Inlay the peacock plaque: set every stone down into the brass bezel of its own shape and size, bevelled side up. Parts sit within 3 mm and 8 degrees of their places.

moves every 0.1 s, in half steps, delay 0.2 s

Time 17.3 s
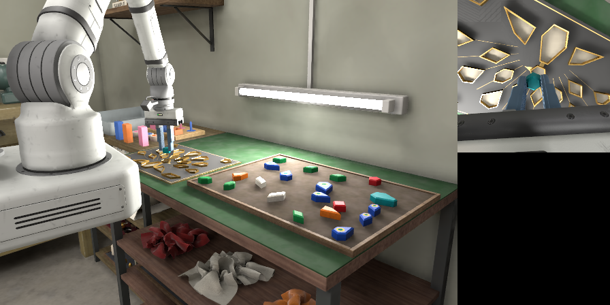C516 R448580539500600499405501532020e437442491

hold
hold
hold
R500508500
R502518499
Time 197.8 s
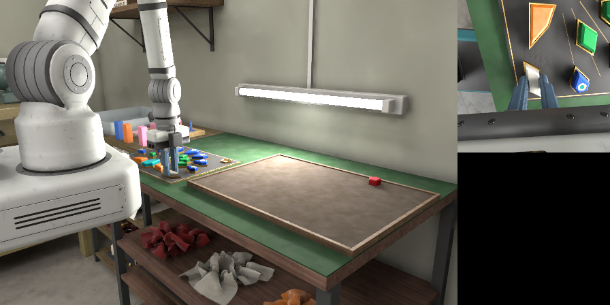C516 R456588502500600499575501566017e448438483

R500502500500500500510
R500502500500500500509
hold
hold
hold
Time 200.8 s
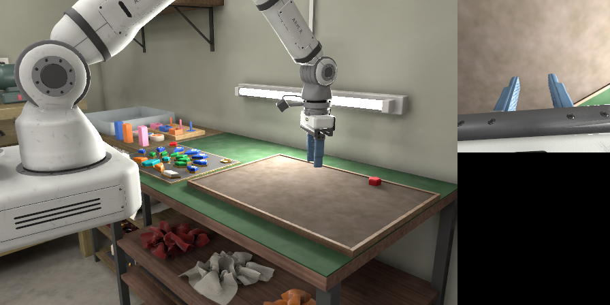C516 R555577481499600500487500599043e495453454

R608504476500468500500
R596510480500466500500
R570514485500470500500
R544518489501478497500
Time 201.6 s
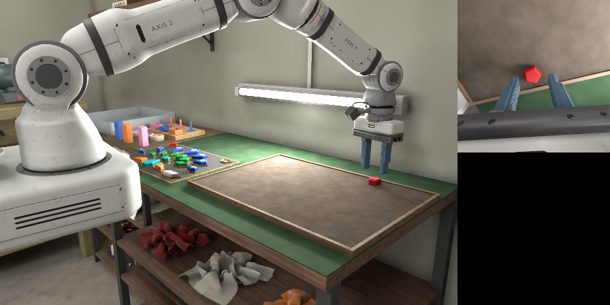C516 R588580473499600500450500586043e511477449

hold
R499514503
R499528503
R500534500
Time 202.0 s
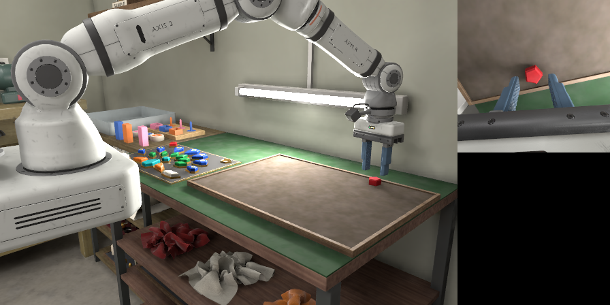C516 R589581473500600500449500586043e511477449

R500524500
R500512500
hold
hold
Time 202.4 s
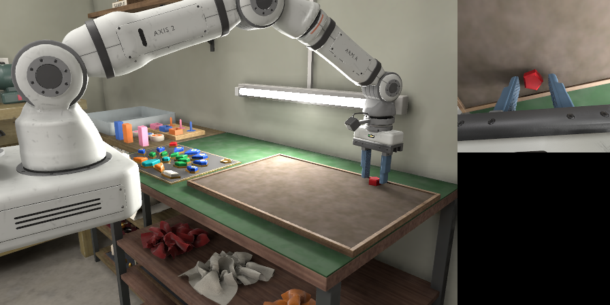C516 R589586473500600500449500586043e512481449

R499500498500500500475
hold
hold
hold
hold
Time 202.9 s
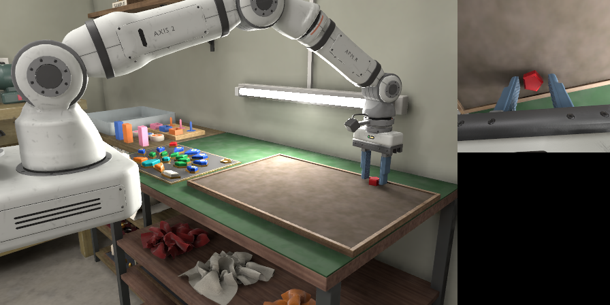C516 R589587473500600500449500586038e512481449

hold
R500496500
R500486500
R497472502
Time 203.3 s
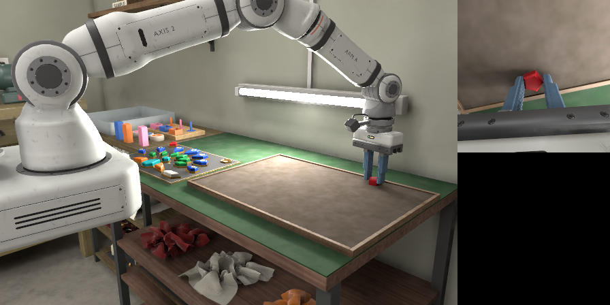C516 R589587473500600500449500586028e512481449

R479462515
R456456528500502500500
R430464546
R411476557498504501500
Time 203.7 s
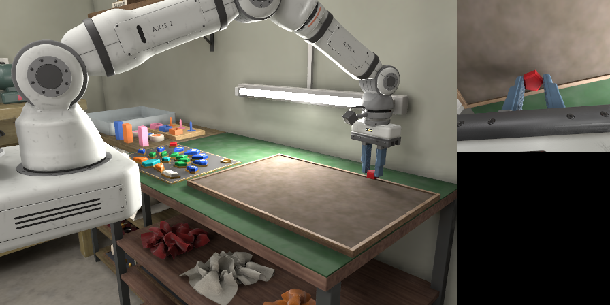C516 R586581475500600500449500586027e511477449

R402490566
R400496567500504500500
R399498565
R399498565501504502500
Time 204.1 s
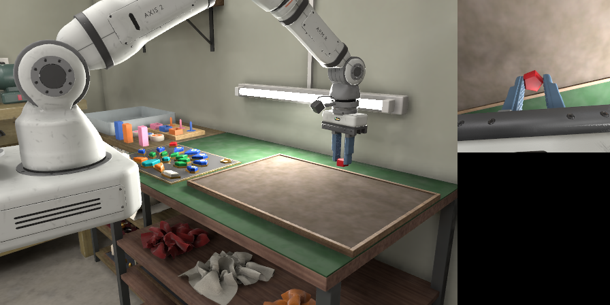C516 R569577487500600499451501587027e502464455

R400498567
R400500567501504502500
R399500565500504500500
R399500565500504500500
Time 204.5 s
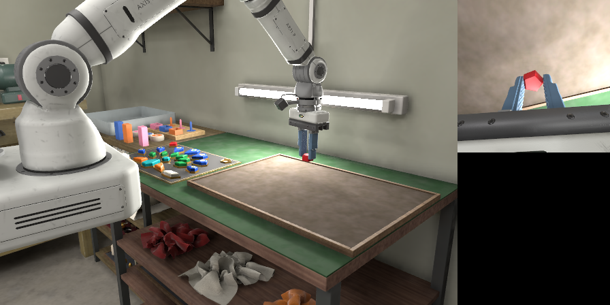C516 R549577500500600500453500588027e492456463

R399500565
R400500567501502502500
R399500565501504502500
R400500567
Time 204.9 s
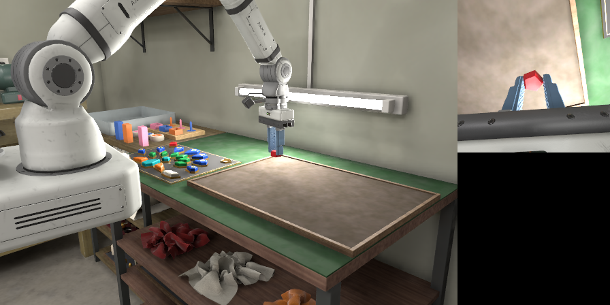C516 R529577513500600500455501589027e482450471

R399500565500504500500
R401504564
R411510557500504500500
R428516547
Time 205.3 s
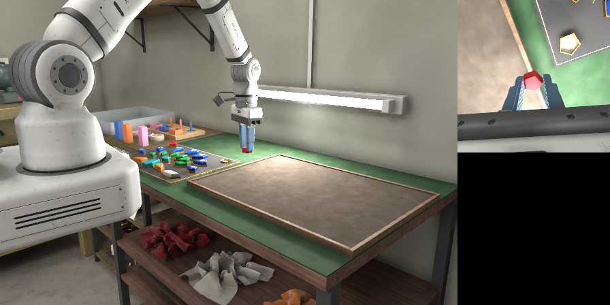C516 R509577526500600499458501591027e472448479

R453520530501502502500
R475522517501502502500
R492514506
hold
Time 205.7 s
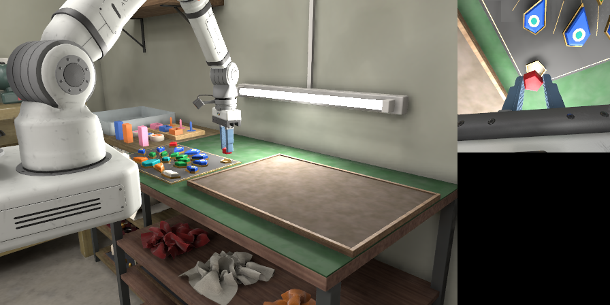C516 R496581534500600499459500591027e464449486

hold
R500508500
R500518500500498500500
R498524501
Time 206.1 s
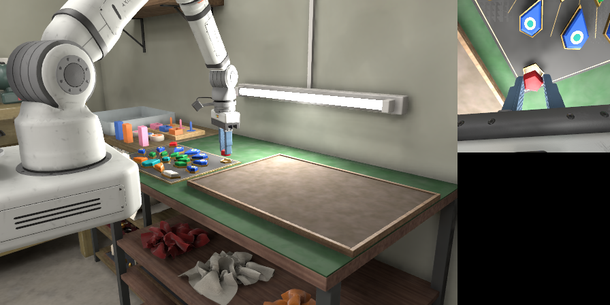C516 R495582535500600500460500592027e464450487

R499520498
R500518500
R500514500
R500510500
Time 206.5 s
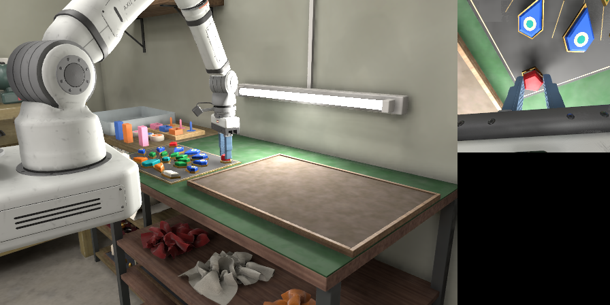C516 R495586535500600500459500591027e465453488

hold
hold
R499502498500500500510
hold
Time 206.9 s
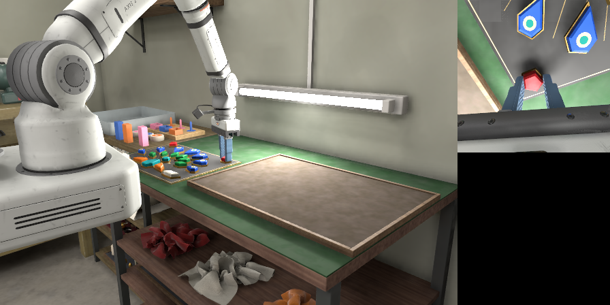C516 R495588535500600500459500591027e465454489

hold
hold
R500492500
R500478500
R499458498
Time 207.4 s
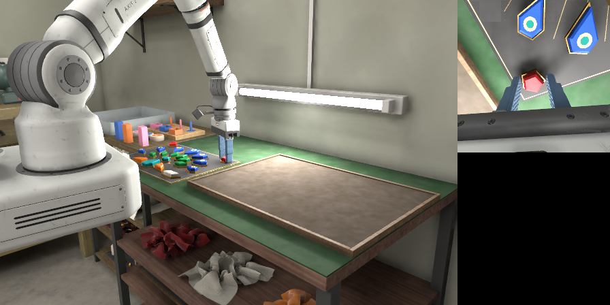C516 R495588534500600500459500591037e465454489

R495438496
R489418491500500500540
R476404480500500500540
R462398470500500500540
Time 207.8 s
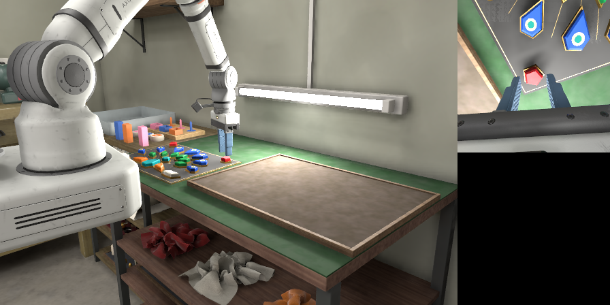C516 R495581534500600500459500591037e463449486

R450402459500500500540
R446416454498500501540
R450434457498500501540
R459454465498500501533
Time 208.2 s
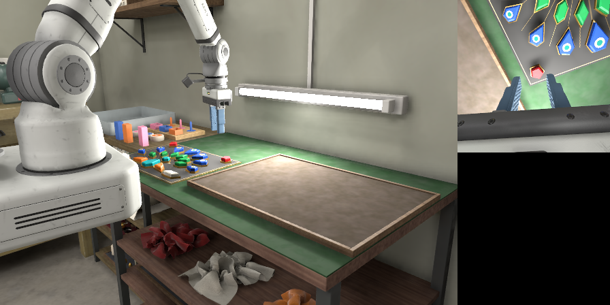C516 R488562529500600500459500591038e455435475

R468472476
R483484485
R493494493
hold
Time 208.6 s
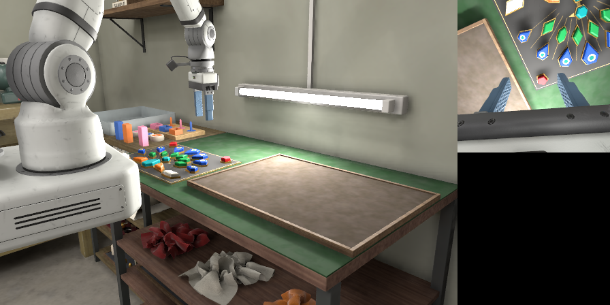C516 R479551522500600500459500591074e447426466

hold
hold
hold
hold
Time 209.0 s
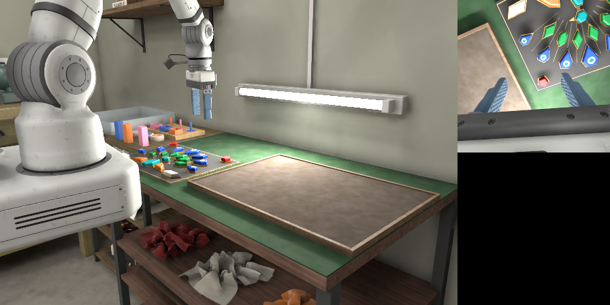C516 R479551521500600500459500591080e446425465

hold
hold
hold
hold
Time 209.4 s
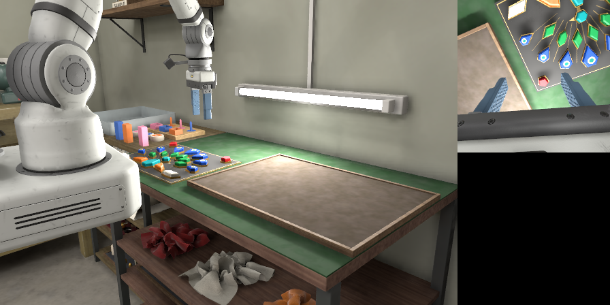C516 R479551521500600500459500591080e446425465

hold
hold
hold
hold
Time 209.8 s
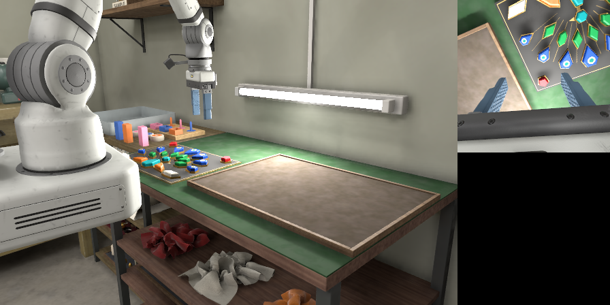C516 R479551521500600500459500591080e446425465

done
